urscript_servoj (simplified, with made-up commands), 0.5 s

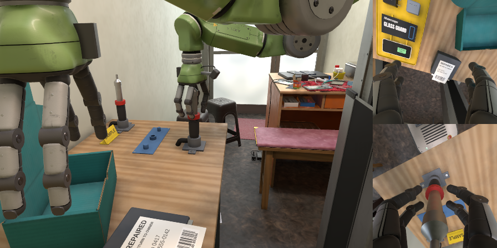R joints -14 -31 43 93 131 133 75, 360 -127 124, 0 1 -100, 35 94 1, 47, tips 19 -32 146, 18 31 147, -18 31 147, -18 -31 146. L joints 35 -28 81 62 62 -150 135, 382 412 246, 0 1 -100, 31 -95 0, 126, tips 18 74 147, 18 -74 147, -18 -74 147, -18 74 147. Torso joints 843. Base. Camera 197 620 374, 23 -91 -36, -97 -23 -3
right: servoj([-0.2383, -0.5406, 0.7534, 1.6285, 2.2921, 2.3233, 1.3126])
right: rq_move(160)
right: set_thumb([0.019, -0.032, 0.146])
right: set_index([0.018, 0.031, 0.147])
right: set_middle([-0.018, 0.031, 0.147])
right: set_ring([-0.018, -0.031, 0.146])
left: servoj([0.6122, -0.4931, 1.4057, 1.0759, 1.0769, -2.6196, 2.3543])
left: rq_move(0)
left: set_thumb([0.018, 0.074, 0.147])
left: set_index([0.018, -0.074, 0.147])
left: set_middle([-0.018, -0.074, 0.147])
left: set_ring([-0.018, 0.074, 0.147])
set_torso([0.843])
set_base([0.000, 0.000, 0.0000])

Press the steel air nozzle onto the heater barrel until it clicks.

right: servoj([-0.2643, -0.7275, 1.1345, 1.5932, 2.0307, 2.6596, 1.0805])
right: rq_move(134)
right: set_thumb([0.019, -0.038, 0.146])
right: set_index([0.018, 0.038, 0.147])
right: set_middle([-0.018, 0.038, 0.147])
right: set_ring([-0.018, -0.038, 0.146])
left: servoj([0.6132, -0.4890, 1.3794, 1.0917, 1.0644, -2.6041, 2.3407])
set_torso([0.849])
